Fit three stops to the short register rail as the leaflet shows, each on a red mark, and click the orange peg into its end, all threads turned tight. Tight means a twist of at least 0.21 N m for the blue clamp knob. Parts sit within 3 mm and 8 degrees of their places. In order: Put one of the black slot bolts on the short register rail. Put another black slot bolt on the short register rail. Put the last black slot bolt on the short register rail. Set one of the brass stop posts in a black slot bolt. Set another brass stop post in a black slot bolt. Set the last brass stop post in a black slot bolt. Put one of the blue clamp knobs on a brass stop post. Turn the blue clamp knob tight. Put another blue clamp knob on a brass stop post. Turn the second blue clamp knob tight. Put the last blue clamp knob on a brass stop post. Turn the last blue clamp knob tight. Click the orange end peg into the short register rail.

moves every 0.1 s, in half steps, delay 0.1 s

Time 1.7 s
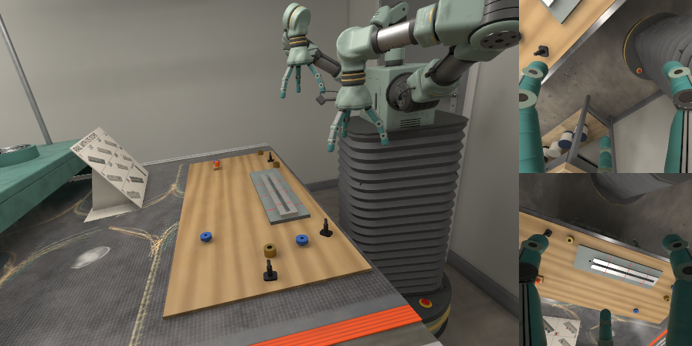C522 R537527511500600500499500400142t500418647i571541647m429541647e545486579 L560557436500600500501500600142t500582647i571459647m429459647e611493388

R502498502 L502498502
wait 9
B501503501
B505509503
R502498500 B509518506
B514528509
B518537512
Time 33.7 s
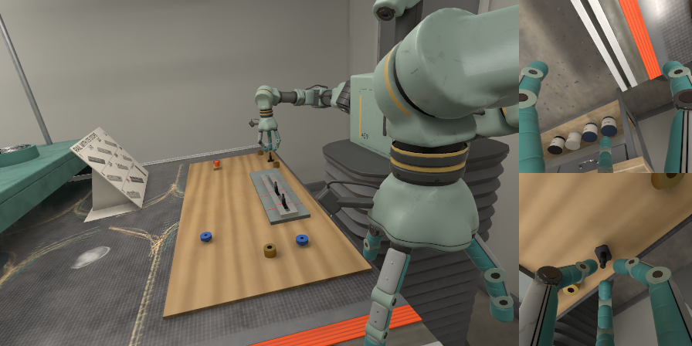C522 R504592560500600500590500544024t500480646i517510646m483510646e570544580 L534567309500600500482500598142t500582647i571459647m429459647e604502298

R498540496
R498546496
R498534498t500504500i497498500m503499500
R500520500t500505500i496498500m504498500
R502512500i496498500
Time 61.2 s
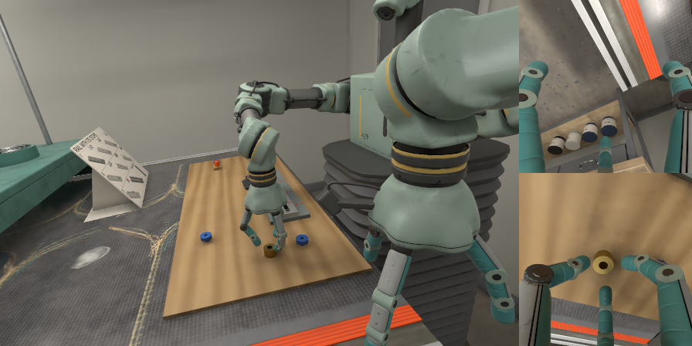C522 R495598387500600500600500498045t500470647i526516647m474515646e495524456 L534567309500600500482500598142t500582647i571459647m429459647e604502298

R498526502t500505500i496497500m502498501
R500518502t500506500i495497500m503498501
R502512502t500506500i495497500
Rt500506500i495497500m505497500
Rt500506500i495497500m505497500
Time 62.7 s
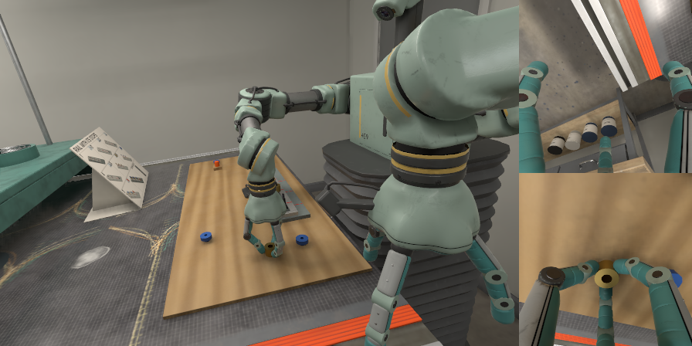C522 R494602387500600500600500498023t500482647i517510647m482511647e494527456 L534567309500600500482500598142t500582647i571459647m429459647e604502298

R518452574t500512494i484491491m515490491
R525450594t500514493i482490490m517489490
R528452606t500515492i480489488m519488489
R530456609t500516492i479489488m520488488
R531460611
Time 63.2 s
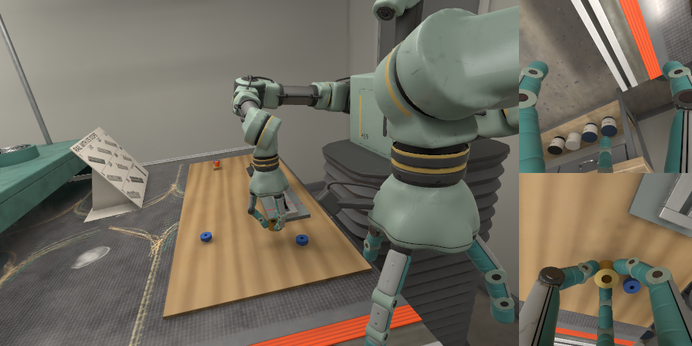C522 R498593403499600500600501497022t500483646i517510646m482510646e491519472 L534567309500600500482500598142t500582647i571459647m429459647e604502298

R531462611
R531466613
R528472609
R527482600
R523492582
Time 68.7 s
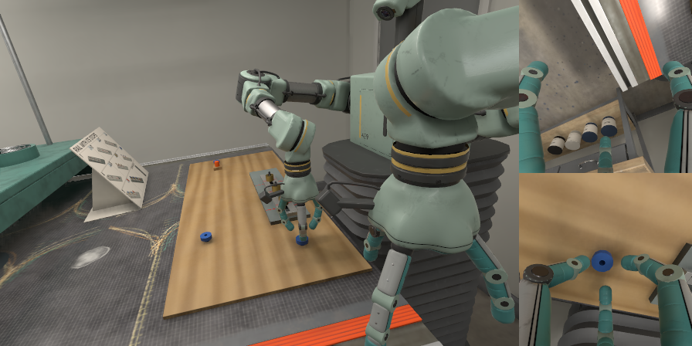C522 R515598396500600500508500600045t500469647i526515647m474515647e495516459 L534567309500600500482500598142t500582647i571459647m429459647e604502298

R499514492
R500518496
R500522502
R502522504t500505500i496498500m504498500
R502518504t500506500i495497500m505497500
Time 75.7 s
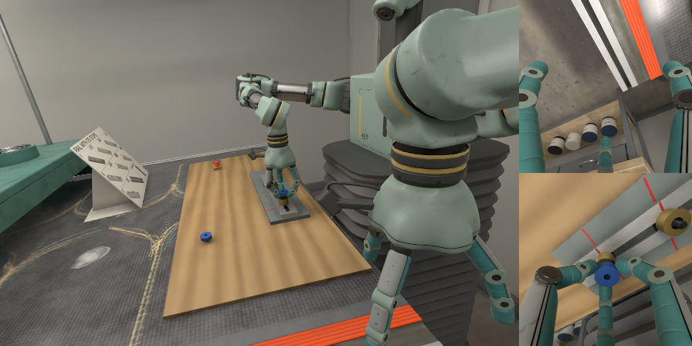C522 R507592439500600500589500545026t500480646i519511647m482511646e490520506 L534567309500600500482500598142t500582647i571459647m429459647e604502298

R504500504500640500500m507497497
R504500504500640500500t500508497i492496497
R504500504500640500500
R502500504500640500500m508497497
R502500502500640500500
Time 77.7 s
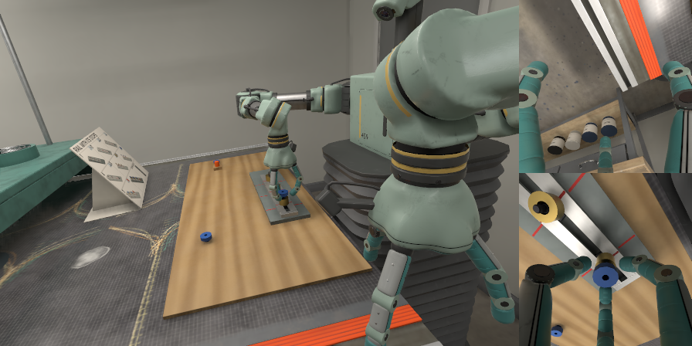C522 R508593439500600500556501417041t500471647i524514646m476514647e489531506 L534567309500600500482500598142t500582647i571459647m429459647e604502298

R500496502500362500500
R500498502498362500500
R502498502498362500500
R502498502500362500500
R502496502500360500500
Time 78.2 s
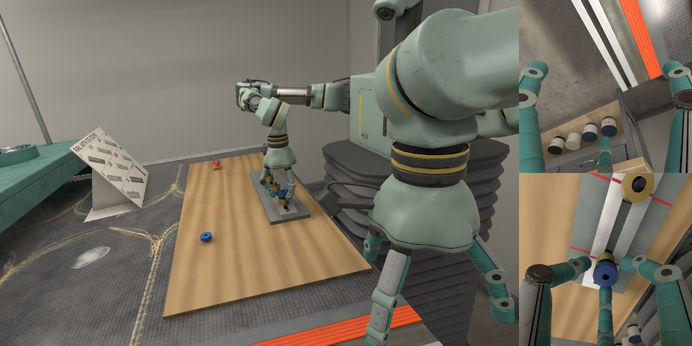C522 R508592439500600500599500517041t500471647i524514646m476514647e490522506 L534567309500600500482500598142t500582647i571459647m429459647e604502298

R502496502500360500500
R500496502500362500500e507460491
R500498504500362500500
R500498504500362500500
R502498502500362500500
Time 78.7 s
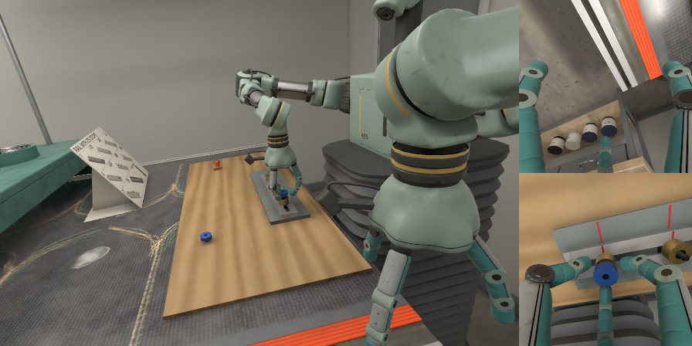C522 R507592439500600500545500590041t500471647i524514646m476514647e491515504 L534567309500600500482500598142t500582647i571459647m429459647e604502298

R502496502500362500500
R502496502500362500500
R502496502500360498500
R502498502500360498500
R500498502500362500500
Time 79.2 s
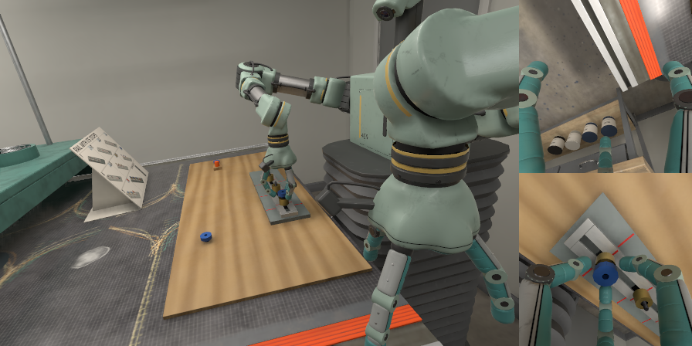C522 R508592439500600500445500584041t500471647i524514646m476514647e492509503 L534567309500600500482500598142t500582647i571459647m429459647e604502298

R500498502498362500500
R502496502500362500500
R502496502500360500500
R502498502500360500500
R500498502500362500500t500504500i497498501m504498500
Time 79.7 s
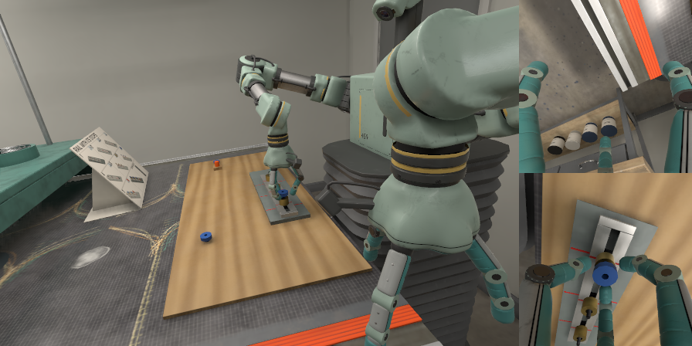C522 R508592439500600500400500495041t500471647i524514646m476514647e494504501 L534567309500600500482500598142t500582647i571459647m429459647e604502298

R502498502500362498500t500505500m504497500
R502496504500370500500t500505500i496498500m504497500
R502496502500408500500t500505500i495497500m504497500
R502498502500452500500t500507497i491495496m509495496
R502498502t500514494i482490491m518490491
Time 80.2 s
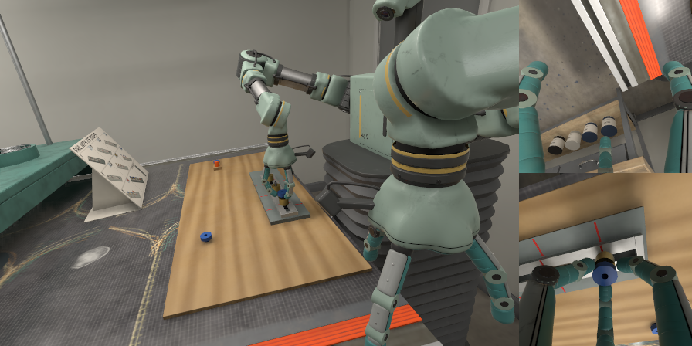C522 R508592439500600500447500415031t500477647i520512647m480511647e495501500 L534567309500600500482500598142t500582647i571459647m429459647e604502298

hold
Rt500509496i488493494m513493494
R502496502500508500500m512494494
R502498502500546500500i489493494e500500498
R502498502500590500500
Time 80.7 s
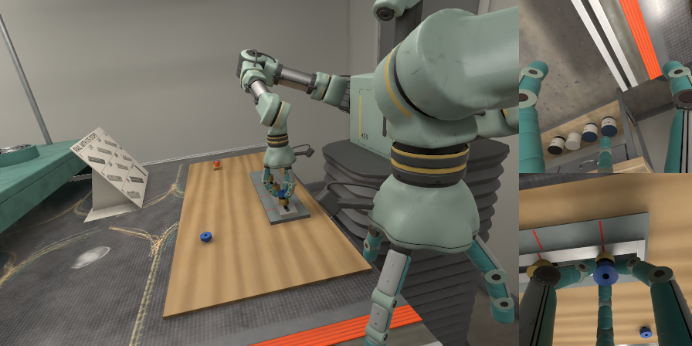C522 R508592439500600500453500412025t500479646i518510646m482510646e495501500 L534567309500600500482500598142t500582647i571459647m429459647e604502298

R502498502500624500500
R500498502500636502500
R500498504500638502500t500510495i486493493m513492493
R500496502500638502500t500512495i483492492m515491492
R502496502500638500500t500514493i481491490m517489490
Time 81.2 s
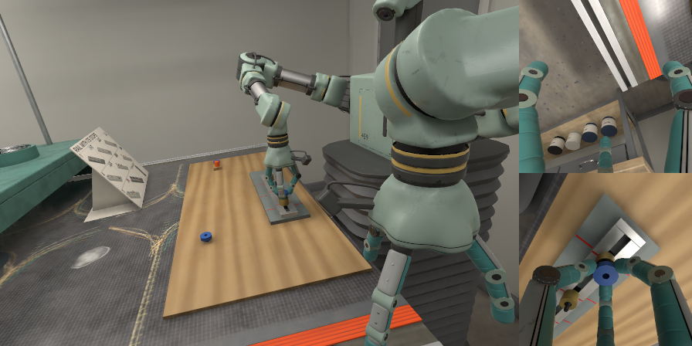C522 R508592439500600501403500475025t500479646i519509646m483510646e494503500 L534567309500600500482500598142t500582647i571459647m429459647e604502298

R502496502498640500500t500515493i480490489m518489489
R502498502498640500500
R502498502500640500500
R502496502500638500500
R502496502500638500500
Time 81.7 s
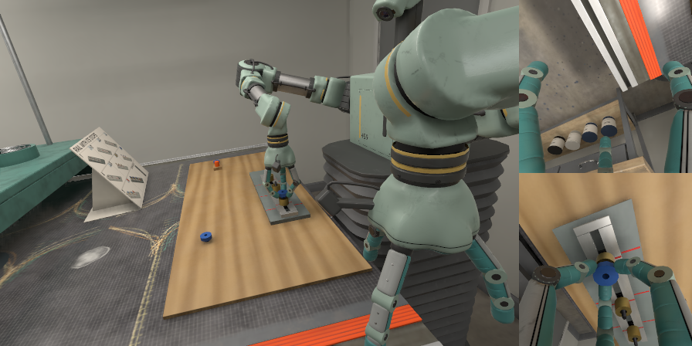C522 R508592439500600500430500571025t500479645i518510645m482509645e493509503 L534567309500600500482500598142t500582647i571459647m429459647e604502298

R502496504500638502500e494520505
R502498502500640502500
R502498502500640500500
R502498502500640500500
R500496504500638500500
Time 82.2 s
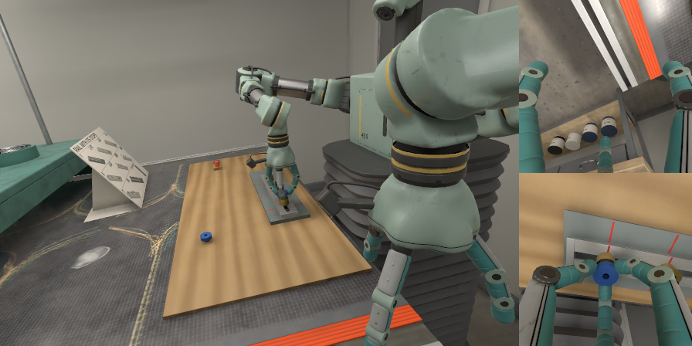C522 R508592438500600500526500596025t500479645i518510645m483509645e491514504 L534567309500600500482500598142t500582647i571459647m429459647e604502298

R500498502500638500500
R502496502500638500500
R502498502500640500500
R502496502500640500500e496528502
R502498502500640500500
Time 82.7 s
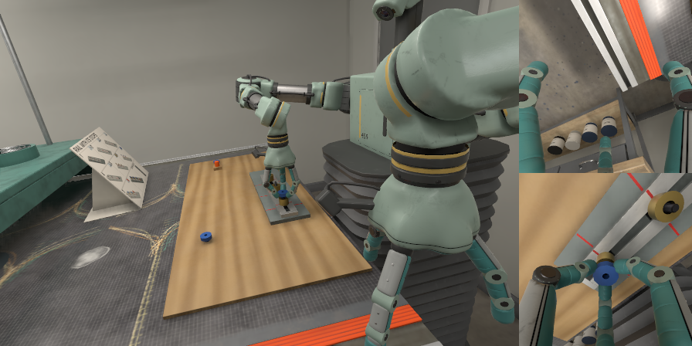C522 R508592439500600500597500526025t500479645i518510645m483509645e490521505 L534567309500600500482500598142t500582647i571459647m429459647e604502298

R502498502500638500500
R502498502500638502500
R502498502500638500500
R502496502500636500500t500511495i485493492m514492493
R500498504500616500500t500504499i495497498m505497498
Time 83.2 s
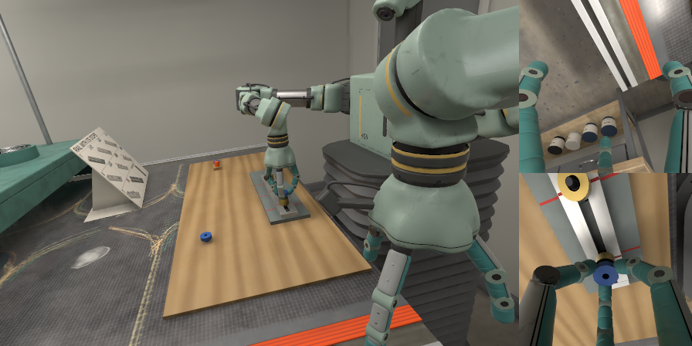C522 R508592438500600500571500430025t500479645i518510645m483509645e489529506 L534567309500600500482500598142t500582647i571459647m429459647e604502298

R500498504500588500500t500499500i501500500m499500500
R502498502500552500500t500498500i502501500m498501500
R502498502t500497500i502502500m497501500
Rt500497500i502502500m497501500
Rt500497500
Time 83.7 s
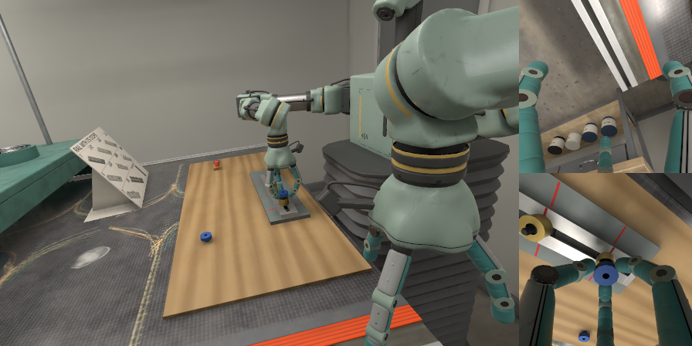C522 R508592439500600500518500402031t500476646i521511646m480511646e489534506 L534567309500600500482500598142t500582647i571459647m429459647e604502298

Ri503502500m497502500
R502498502500492500500t500498500
R502498502500454500500m498502501
R502498502500410500500t500498501i501501501m498502501
R502496502500378500500i501501501
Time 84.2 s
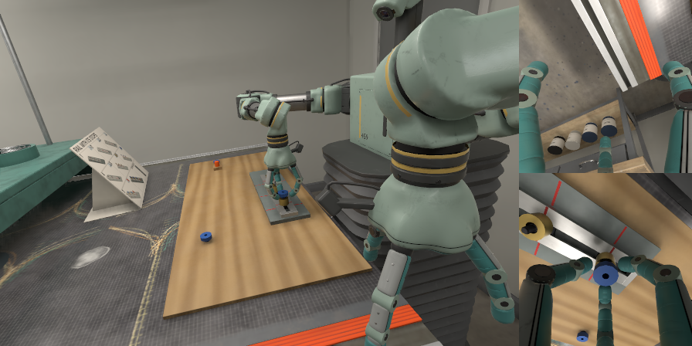C522 R508592439500600500532500405038t500473646i524513646m476513646e489532506 L534567309500600500482500598142t500582647i571459647m429459647e604502298

R502498502500364500500
R500496502498362500500
R500498502498362500500
R502498504498362500500
R502498504500362500500
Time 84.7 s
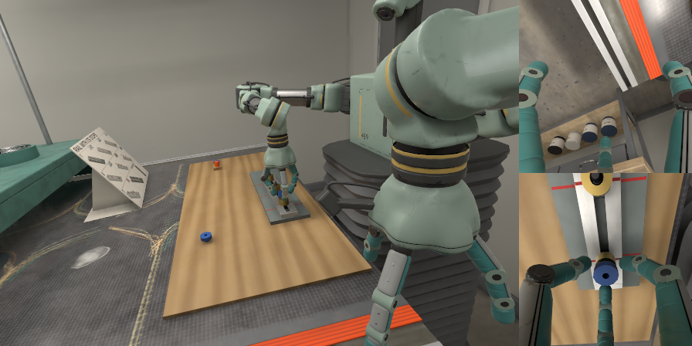C522 R507592438500600500594500466041t500472647i524514647m476514647e489526506 L534567309500600500482500598142t500582647i571459647m429459647e604502298

R502496502500360500500e505458491
R502496502500360500500
R502498502500362500500
R502498504500362500500
R500498504500362500500
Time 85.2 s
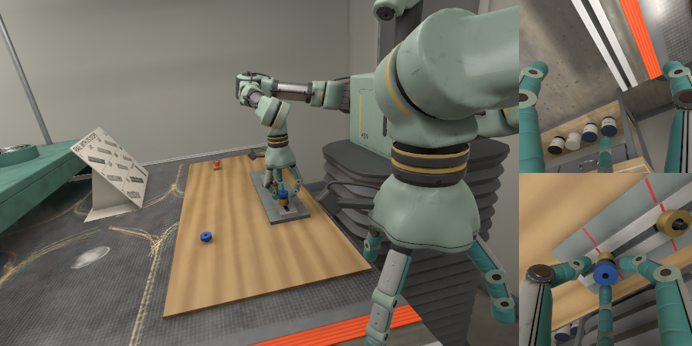C522 R508592438500600500576500565041t500472647i524514647m476514647e491517505 L534567309500600500482500598142t500582647i571459647m429459647e604502298

R500496502498362500500
R502498502498362500500
R502498502500360500500
R502498502500360500500
R502498502500360500500
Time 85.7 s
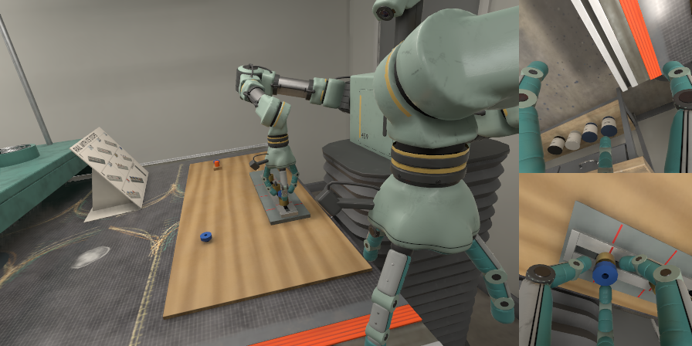C522 R508592439500600500483500599041t500472647i524514647m476514647e492511503 L534567309500600500482500598142t500582647i571459647m429459647e604502298

R502498502500362500500
R500498504500362500500
R502498502500362498500
R500498502500362498500
R502498502500362500500e507476489
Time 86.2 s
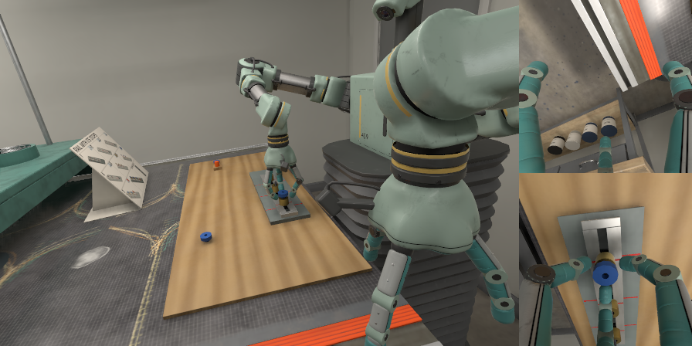C522 R508592439500600500406500535041t500472647i524514647m476514647e493506502 L534567309500600500482500598142t500582647i571459647m429459647e604502298

R502498502500362500500t500505500i496498500m504498500
R502496502500360500500t500506500i495497500
R502498504500368500500t500506500m505497500
R500496502498408500500t500504500i496498500m504497500
R500498504500452500500t500506498i492496497m508495497
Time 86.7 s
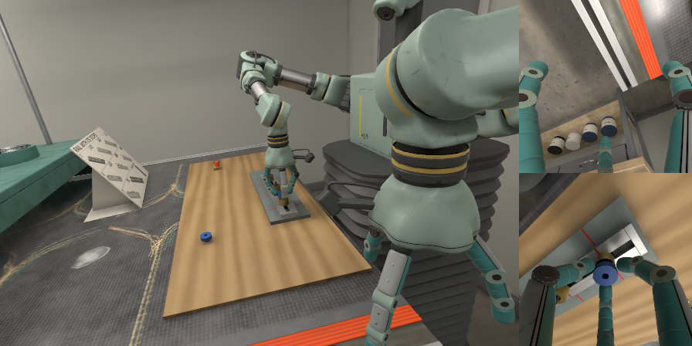C522 R508592438500600500428500431030t500477647i520512647m480512647e495501500 L534567309500600500482500598142t500582647i571459647m429459647e604502298

Rt500512495i485491493m514492493
R502498502t500513494i484491492m516491492
Rt500511496i487493494m513493494
R502498502500508500500t500505498i493497497m507496497
R502498502500546500500i494497497m506497497
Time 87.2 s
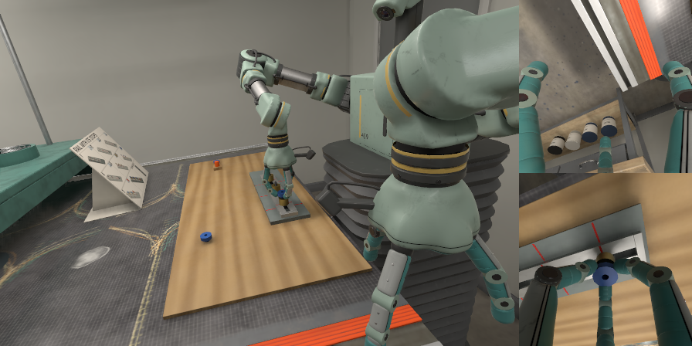C522 R508592439500600500437500422025t500480646i518510646m482510646e495501500 L534567309500600500482500598142t500582647i571459647m429459647e604502298

R502498502500590500500i495497497
R502498504500624500500t500504498
R500498504500636500500m506496498
R500498502498638502500t500506498i491496497m507494497e495516507
R500498502500640502500t500509496i488495495m510493495
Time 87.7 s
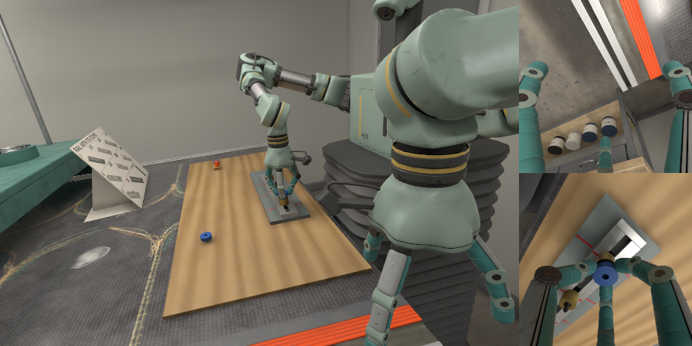C522 R508592439500600500403501474027t500479646i519510646m482511646e494504501 L534567309500600500482500598142t500582647i571459647m429459647e604502298

R502496502500640502500t500511496i485494494m512491494
R502498504500640500500
R502498504498638500500i487494494m512492494
R502498504500638500500t500509496i488495495m511493495
R502498504500638500500t500508496i489496495m510493495
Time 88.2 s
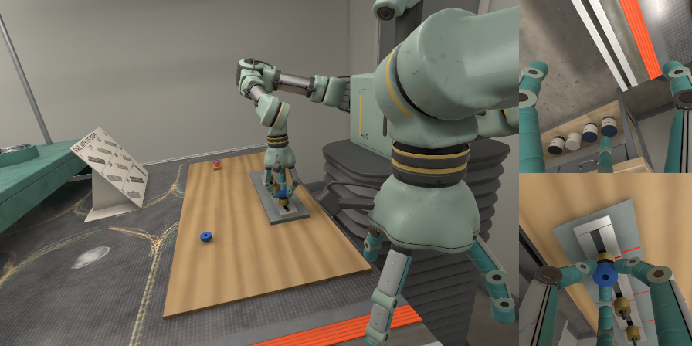C522 R507592439500600500437500578025t500480646i518510646m482511646e492509503 L534567309500600500482500598142t500582647i571459647m429459647e604502298

R502498502500640500500t500507497i490496496m509494496
R502498502500640502500i491497496m508494496
R502498502500640500500e494526505
R502498502500638500500
R502498504500638500500i490496496m509493496
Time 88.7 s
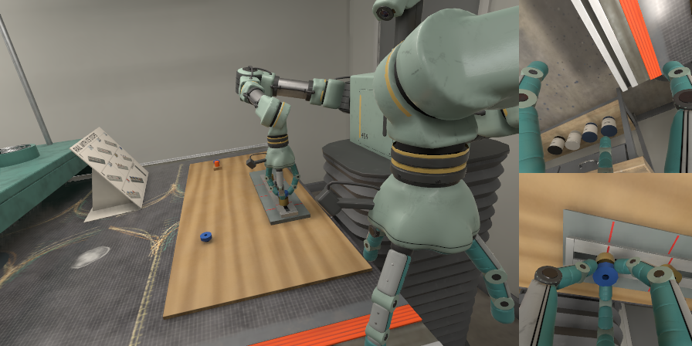C522 R508592439500600500536500593026t500480646i518510646m481511646e491515505 L534567309500600500482500598142t500582647i571459647m429459647e604502298

R500498504500638500500
R500498504500640500500
R500498502500640500500
R502498502500640500500
R502498502500638500500
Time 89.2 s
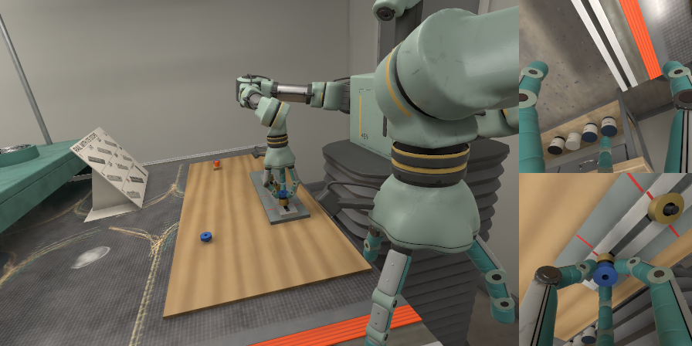C522 R507592439500600500596500527026t500480646i518510646m481511646e490521506 L534567309500600500482500598142t500582647i571459647m429459647e604502298

R502498502502638500500
R502498502502638500500e496532498
R502498502500640500500
R500498502500640502500
R500498504500636502500t500505498i493497497m507495497
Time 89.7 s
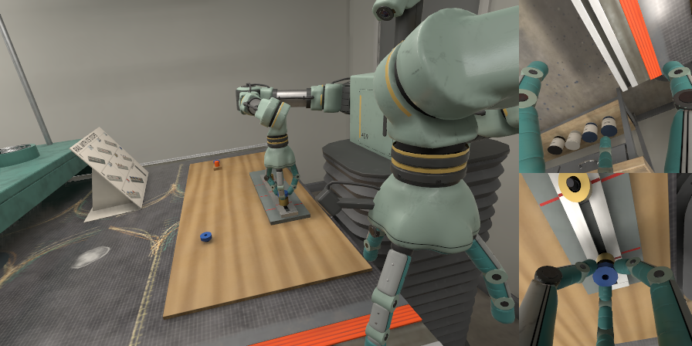C522 R508593439500600500564500423026t500480646i518510646m481511646e489530507 L534567309500600500482500598142t500582647i571459647m429459647e604502298

R500498504500614500500t500502499i498499499m502498499
R502498502500588500500t500499500i501500500m499500500
R502498502500552500500t500498500i502501500m498501500
Rt500497500i502502500m497501500
Rt500496500i503503500m496502500
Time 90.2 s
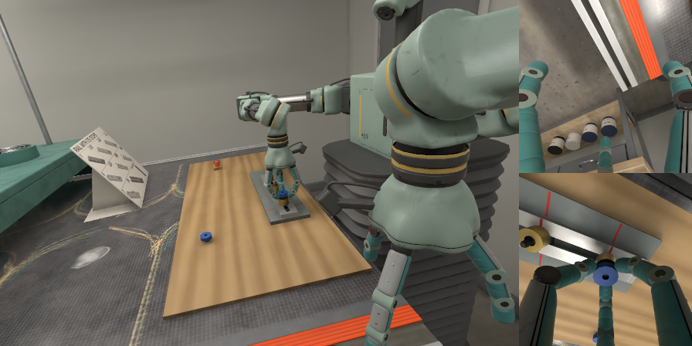C522 R507593439500600500499500400030t500478646i520511646m480512647e489536506 L534567309500600500482500598142t500582647i571459647m429459647e604502298

Rt500494500i504503500m496502500
R502498502500500500500
R502498502500492500500
R500498502500454500500
R500498502500410500500
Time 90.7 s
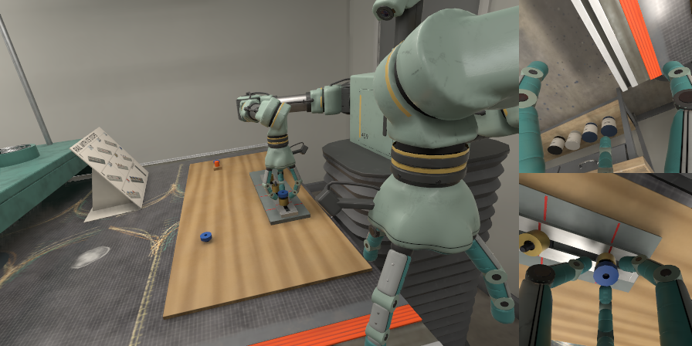C522 R508593439500600500499500400040t500472646i524514646m476514647e489536506 L534567309500600500482500598142t500582647i571459647m429459647e604502298

R500498504500378500500
R502496504500364500500
R502496502500362500500
R502496502500362500500
R502498502500362500500
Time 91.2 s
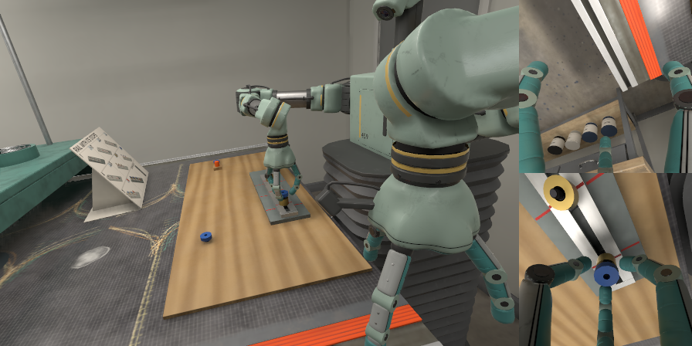C522 R507592439500600500573500432041t500472646i525514646m475514647e489529506 L534567309500600500482500598142t500582647i571459647m429459647e604502298

R502498502500362500500e504460498
R502498502500360500500
R502498502500360498500
R502498502500362498500
R500498502500362500500
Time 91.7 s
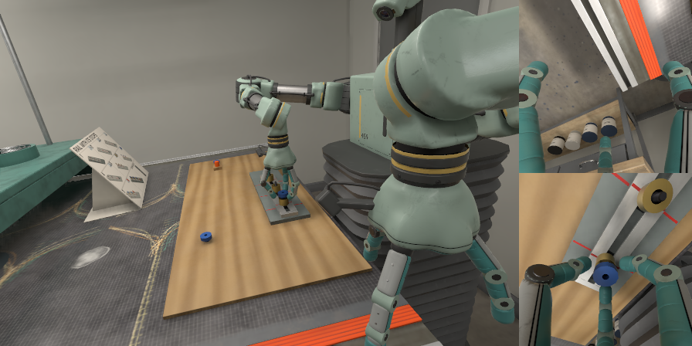C522 R508593439500600500596500529041t500472646i525514646m475514647e490520505 L534567309500600500482500598142t500582647i571459647m429459647e604502298

R500496504498362500500
R502498504500362500500
R502498502500362500500
R502498502500360500500
R502498502500360500500
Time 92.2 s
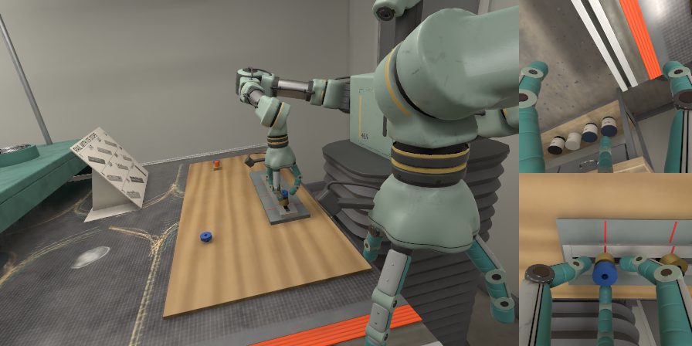C522 R507593439500600500524500597041t500472646i525514646m475514647e491514504 L534567309500600500482500598142t500582647i571459647m429459647e604502298

R500498502500362500500e507470491
R502498502500362498500
R500496502500362498500
R502496502500360498500
R500498502498362500500
